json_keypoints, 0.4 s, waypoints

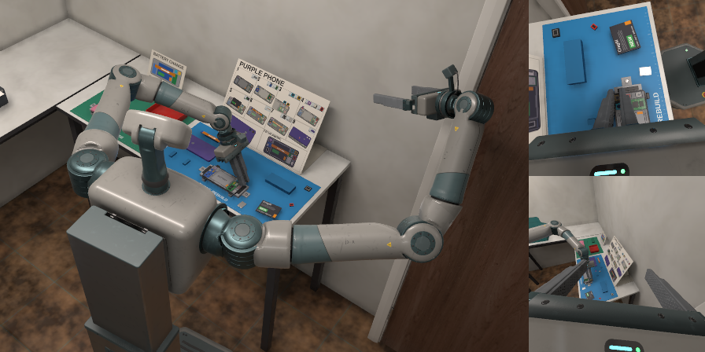R 591 -429 594, 44 78 -44, 83 -54 -13, 128. L 577 25 35, -7 -41 -91, -99 16 0, 12. Base. Camera -727 -650 1537, 64 29 -71, 46 -89 5
{"right": {"points": [537.9, -523.2, 646.7, 529.4, -389.3, 603.1, 652.4, -469.5, 584.2]}, "left": {"points": [585.1, 73.8, 143.8, 561.4, 27.1, 34.6, 593.1, 22.0, 34.6]}, "base": [0.0, 0.0, 0.000]}

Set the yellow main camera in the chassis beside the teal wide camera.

{"right": {"points": [537.4, -522.9, 646.5, 529.0, -389.1, 602.8, 651.9, -469.4, 584.1]}, "left": {"points": [586.0, 74.4, 141.4, 562.9, 26.9, 32.7, 591.6, 22.1, 32.5]}, "base": [0.1, 0.1, 0.001]}
